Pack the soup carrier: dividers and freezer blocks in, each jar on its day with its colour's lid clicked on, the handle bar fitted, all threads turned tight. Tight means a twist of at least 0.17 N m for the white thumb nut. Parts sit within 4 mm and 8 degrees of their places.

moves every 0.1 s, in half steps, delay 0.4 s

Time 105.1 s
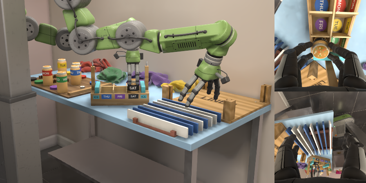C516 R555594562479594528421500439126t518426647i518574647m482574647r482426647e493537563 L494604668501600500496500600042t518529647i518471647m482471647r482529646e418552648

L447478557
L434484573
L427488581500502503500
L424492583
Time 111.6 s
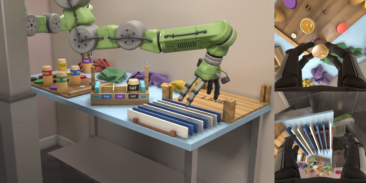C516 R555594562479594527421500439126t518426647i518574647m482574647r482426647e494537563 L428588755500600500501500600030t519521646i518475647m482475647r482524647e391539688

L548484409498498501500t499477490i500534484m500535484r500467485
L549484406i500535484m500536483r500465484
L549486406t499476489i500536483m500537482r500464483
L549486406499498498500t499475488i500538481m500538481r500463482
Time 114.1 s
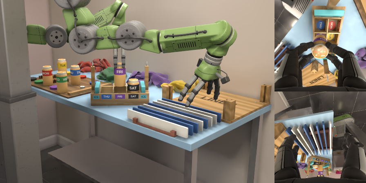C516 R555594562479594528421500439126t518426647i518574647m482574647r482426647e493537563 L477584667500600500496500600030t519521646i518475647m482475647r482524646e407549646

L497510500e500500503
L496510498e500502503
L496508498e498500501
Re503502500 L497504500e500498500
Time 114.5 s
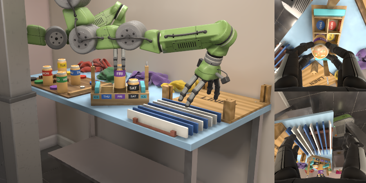C516 R555594562479594528421500439126t518426647i518574647m482574647r482426647e493537563 L477587667500600500496500600030t519521646i518475647m482475647r482524646e407550646

hold
hold
hold
L496508498
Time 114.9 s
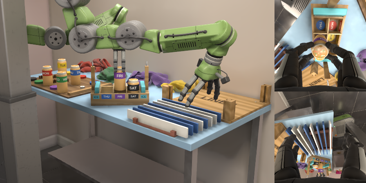C516 R555594562479594528421500439126t518426647i518574647m482574647r482426647e493537563 L477590667500600500496500600030t519521646i518475647m482475647r482524646e406550646

L496522498
L497536500
L497540500499500498500
L496542501
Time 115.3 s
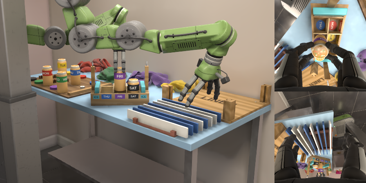C516 R555594562479594528421500439126t518426647i518574647m482574647r482426647e493537563 L477591667500600500496500600030t519521646i518475647m482475647r482524646e406551646

L496540501
L497530500500500500500
L497518500
L497506500
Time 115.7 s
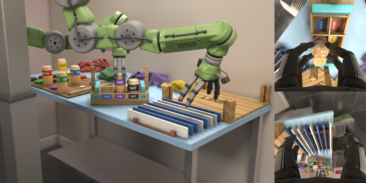C516 R555594562479594528421500439126t518426647i518574647m482574647r482426647e493537563 L477600667501600499496501600030t519521646i518475647m482475647r482524646e405556646

hold
hold
L497502500r500460479
Lt499480491i500532485m500533485r500469486
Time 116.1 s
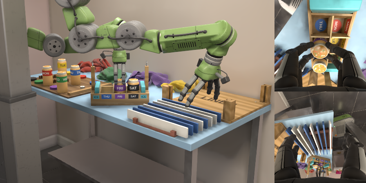C516 R555594562479594528421500439126t518426647i518574647m482574647r482426647e493537563 L477605667501600500496501600030t519521646i518475647m482475647r482524646e405558646

Lt499495498i500513496m500513495r500488496
Lt499507501i500498500m500498500r500503500
Lt499508501i500496500m500496500r500505500
Lt499509501i500495500m500495500r500506500
Li500495500
Lt500501500i500498500m500497499r500502500
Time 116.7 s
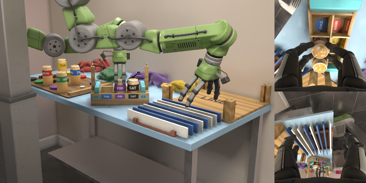C516 R555594562479594528421500439126t518426647i518574647m482574647r482426647e493537563 L478605667501600500496501600030t519521646i518475647m482475647r482524646e405558646

Lm500499500r500499500
Lt500498500i500501500m500501500r500499500
hold
hold
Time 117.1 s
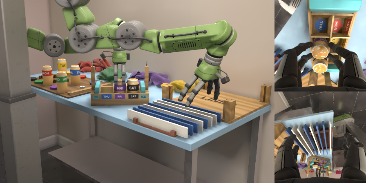C516 R555594562479594528421500439126t518426647i518574647m482574647r482426647e493538563 L477605667500600499496501600044t518530647i518470647m482470646r482530646e405559646

hold
L497484500
L496466501
L492456506
L484454516t500503500i500498500m500497500r500502500
L471460535i500497500r500503500
L458468554
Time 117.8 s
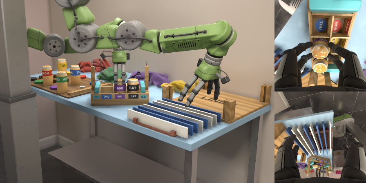C516 R555594562479594528421500439126t518426647i518574647m482574647r482426647e493537563 L477604667501600499496501600042t518529647i518471647m482471647r482529646e405558646

L442476570
L432480580501502502500
L425486580
L420490577
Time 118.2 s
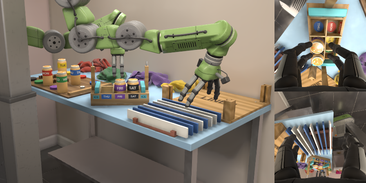C516 R555594562479594528421500439126t518426647i518574647m482574647r482426647e493537563 L473594673501600500496500600046t518531647i518469647m482469647r482531646e402553649

L414494573500502500500
L409496569
L407500566
L406502562
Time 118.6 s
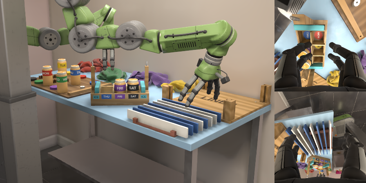C516 R555594562479594528421500439126t518426647i518574647m482574647r482426647e494537563 L459590690501600500497500600047t518531647i518468647m482469647r482532646e394552653

L404502558501502502500
L401502558
L400504556
L402504555501502502500
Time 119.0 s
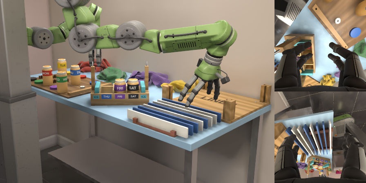C516 R555594562479594528421500439126t518426647i518574647m482574647r482426647e494537563 L439590705501600499497501600047t518531647i518468647m482469647r482532646e384552656

L401504553
L401506553
L401508553
L401506553501502502500
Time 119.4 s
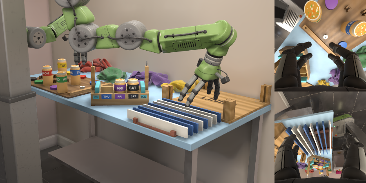C516 R555594562479594528421500439126t518426647i518574647m482574647r482426647e494537563 L418591717501600499499501600047t518531647i518468647m482469647r482532646e376551657

L399508552
L401508551
L409510548501502502500
L420510542
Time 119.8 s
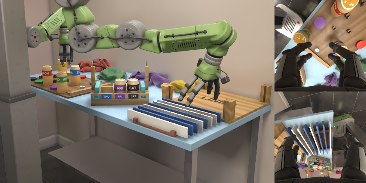C516 R555594562479594528421500439126t518426647i518574647m482574647r482426647e494537563 L400592728501600499499501600047t518531647i518468647m482469647r482532646e371551660

L439508531
L458506520
L479504508
hold
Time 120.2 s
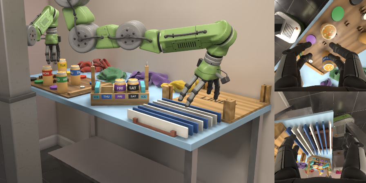C516 R555594562479594528421500439126t518426647i518574647m482574647r482426647e494537563 L377594740501600499501501600047t518531647i518468647m482469647r482532646e364550667

L499498498
hold
hold
hold
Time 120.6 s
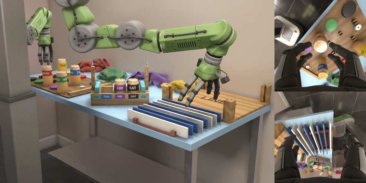C516 R555594562479594528421500439126t518426647i518574647m482574647r482426647e494537563 L370596744500600499501501600047t518531647i518468647m482469647r482532646e363550669

hold
L500500500
hold
hold
hold
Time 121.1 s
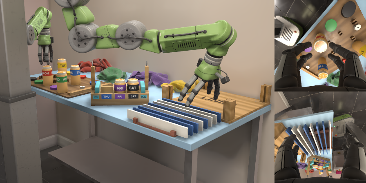C516 R555594562479594528421500439126t518426647i518574647m482574647r482426647e494537563 L370596744500600500501500600047t518531647i518468647m482469647r482532646e363550669

L497510500
L497520500
L497530500
L497532500
L497528500
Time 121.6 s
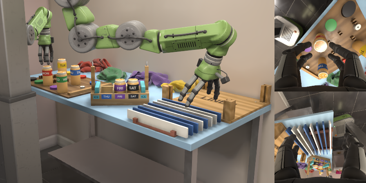C516 R555594562479594528421500439126t518426647i518574647m482574647r482426647e494537563 L370596744500600500501500600047t518531647i518468647m482469647r482532646e363551669

L497520500
L497510500502500499500
hold
L497500500
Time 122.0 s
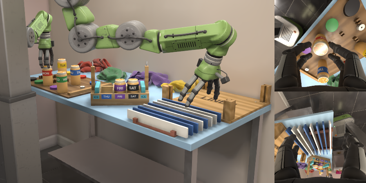C516 R555594562479594528421500439126t518426647i518574647m482574647r482426647e494537563 L370602744500600500501500600047t518531647i518468647m482469647r482532646e363554669

Lt500497500i500503500m500503500r500498500
Lt500495500i500505500m500505500r500495500
Lt500495500i500505500m500505500
Lt500494500i500505500m500505500r500495500
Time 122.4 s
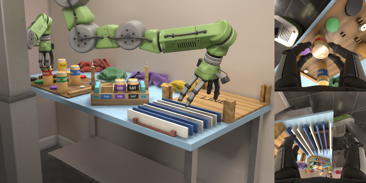C516 R555594562479594528421500439126t518426647i518574647m482574647r482426647e494537563 L370604744500600500501500600047t518531647i518468647m482469647r482532646e363555668

Lt500494500i500505500m500505500r500495500
Lt500499500i500505500m500505500
Li500500499m500501500r500495500
Lt500497499i500502499m500502499r500499500
Lt500491497i500509497m500509497r500492497
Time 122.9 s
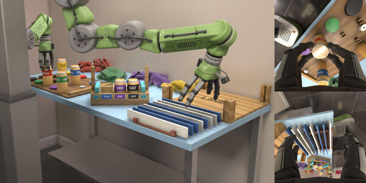C516 R555594562479594528421500439126t518426647i518574647m482574647r482426647e494537563 L370604744500600500501500600037t518526647i518473647m482473647r482527646e363555668

Lt500491498m500510497r500492498
Li500510498
Lt500492498i500511497m500511497r500490497
Lt500491498i500513497m500513497r500489497
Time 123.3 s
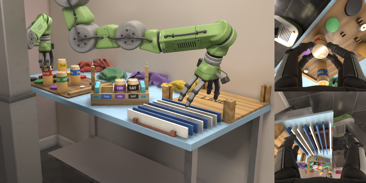C516 R555594562479594528421500439126t518426647i518574647m482574647r482426647e494537563 L370604744500600500501500600034t518525647i518475646m482475647r482524647e363555668

L497498500t500490497i500514496m500514496r500487496
L497486500i500515496m500515496r500486496
L499470498t500489496i500517495m500517495r500485495
L508456494t500488496i500518494m500518494r500483494
L519452489t500487496i500519494m500519494r500482494
L539454479t500486495i500521493m500520492r500480493
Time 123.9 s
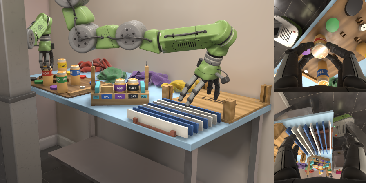C516 R555594562479594528421500439126t518426647i518574647m482574647r482426647e494537563 L370604744500600500501500600032t519523647i518475647m482475647r482524647e363555669

L558460468i500522492m500522492r500479492
L575464461t499485494i500523491m500523491r500478492
L584470455t499484494i500525491m500524491r500477491
L589476452i500526490m500526490r500475490
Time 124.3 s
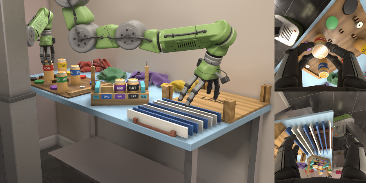C516 R555594562479594528421500439126t518426647i518574647m482574647r482426647e494537563 L373595743500600501501499600031t519522646i518475647m482476647r482524647e364551668

L587480450499498498500t499483494i500527490m500527489r500474490
L587480450t499482493i500528489m500528488r500473489
L586484449t499481492i500530487m500529487r500472488
L585484447t499480492i500531487m500531487r500470488
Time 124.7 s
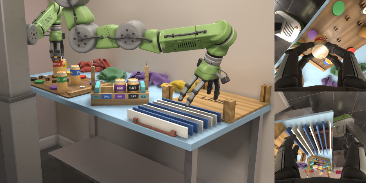C516 R555594562479594528421500439126t518426647i518574647m482574647r482426647e494537563 L390588734500600501501499600030t519521646i518475647m482476647r482524647e368549664

L584484443500498500500i500532486m500532486r500469487
L583484441t499479491i500533485m500533485r500468486
L582484442t499478491i500534485m500534484r500467485
L580484441t499477490i500535484m500535483r500466484
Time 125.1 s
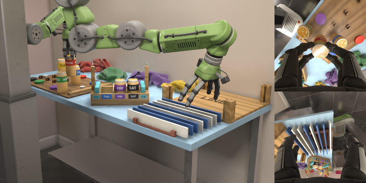C516 R555594562479594527421500439126t518426647i518574647m482574647r482426647e494538563 L412585722500600501500499600030t519521646i518475647m482476647r482524647e375547659

L582484439499498498500t499476489i500537482m500536482r500465483
L579486439t499475489i500538482m500537481r500464482e536486492
L578484437499498498500t499475488i500539481m500538480r500462481e537484491
Re502502499 L574490435t499474488i500540480m500540480e535486487
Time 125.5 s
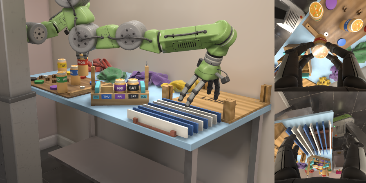C516 R555594562479594528421500439126t518426647i518574647m482574647r482426647e494537563 L429582710499600501499499600030t519521646i518475647m482476647r482524647e380546656

L570498436499498498500t499473487i500541479m500541478r500460479e534490486
L559508441t499472487i500542478e527496486
Re503502500 L544518452500498497500e518502484
L526522464e512512489
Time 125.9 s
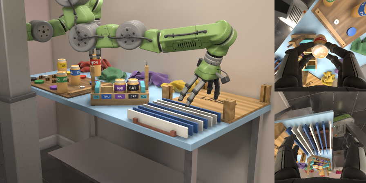C516 R555594562479594528421500439126t518426647i518574647m482574647r482426647e494537563 L447579697499600501498499600030t519521646i518475647m482476647r482524647e388544654

L511520475e504514492
L504510488
L498502497
hold
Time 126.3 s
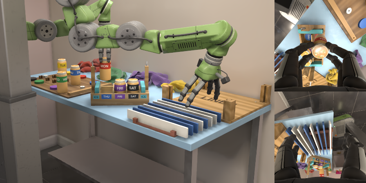C516 R555594562479594527421500439126t518426647i518574647m482574647r482426647e494538563 L459582685499600501497499600030t519521646i518475647m482476647r482524647e394543651

hold
hold
hold
hold
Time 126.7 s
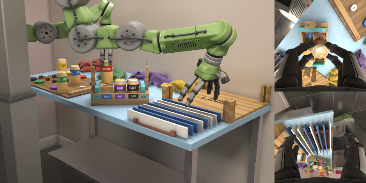C516 R555594562479594528421500439126t518426647i518574647m482574647r482426647e494538563 L461585683500600501496499600030t519521646i518475647m482476647r482524647e394545649

hold
L496496498
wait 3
L497502502499498498500
L498508504496498498500
L497510502
L497510500
L497510500
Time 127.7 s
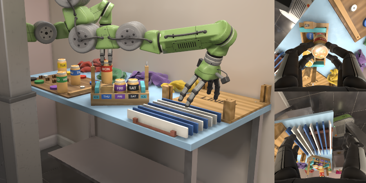C516 R555594562479594528421500439126t518426647i518574647m482574647r482426647e494538563 L460585683501600500496500600030t519521646i518475647m482476647r482524647e394545649

L497510500
L497510500
L496510498
hold
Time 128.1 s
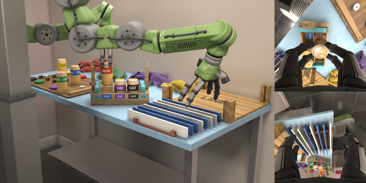C516 R555594562479594528421500439126t518426647i518574647m482574647r482426647e494538563 L461588683501600499496501600030t519521646i518475647m482476647r482524647e394547650

hold
hold
L497510500
L497522500
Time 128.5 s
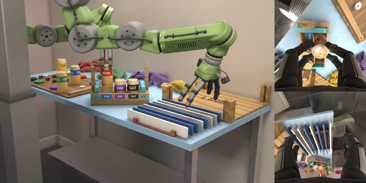C516 R555594562479594528421500439126t518426647i518574647m482574647r482426647e494538563 L461590683501600499496501600030t519521646i518475647m482476647r482524647e394548650

L496534501
L497540500
L497544500
L497540500
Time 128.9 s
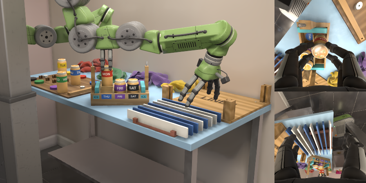C516 R555594562479594528421500439126t518426647i518574647m482574647r482426647e494538563 L461593683501600499496501600030t519521646i518475647m482476647r482524647e393550650

L497530500
L496520498
L496508498
hold
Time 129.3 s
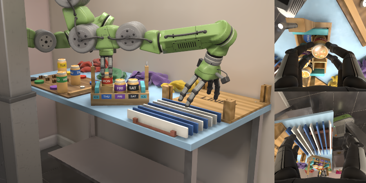C516 R555594562479594528421500439126t518426647i518574647m482574647r482426647e494538563 L461602683501600499496501600030t519521646i518475647m482476647r482524647e393555649

hold
hold
L497502500t499475489i500539481m500538481r500463482
Lt499487495i500523491m500523491r500478491
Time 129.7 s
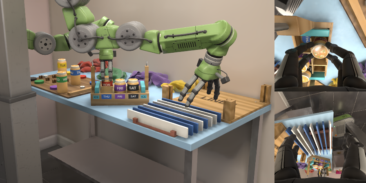C516 R555594562479594528421500439126t518426647i518574647m482574647r482426647e494538563 L461605683501600499496501600030t519521646i518475647m482476647r482524647e392557649

Lt499502499i500504498m500503498r500497498
Lt499508501i500496500m500496500r500504500
Lt499509501m500495500r500505500
Lt499508501i500495500m500494500r500505500
Lt500503500i500497500r500503500
Lt500499500i500499500m500499500
Lm500501500
Li500501500r500499500
